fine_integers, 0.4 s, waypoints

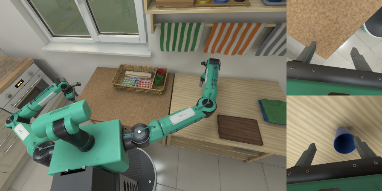R 479 -834 151, 0 0 -100, 35 -94 0, 92. L 541 247 184, 1 0 -100, -99 -16 -1, 84. Base. Camera -180 -302 1038, 59 0 -80, -16 -98 -11
47939,-83444,15074,-30910,-5603,29,9197,54112,24653,18435,-23867,20409,-128,8417,0,0,0

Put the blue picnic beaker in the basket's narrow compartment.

45841,-87238,13650,-30969,-5513,-41,9345,54128,24679,18416,-23873,20411,-128,8417,-1,0,3
